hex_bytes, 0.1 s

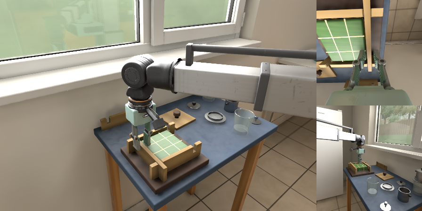R -42 412 513, 1 100 0, -81 1 -58, 24. Base. Camera 492, 1 48 88, 100 -2 0

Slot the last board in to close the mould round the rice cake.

7FB8017CD8027FF80EBFB800800800
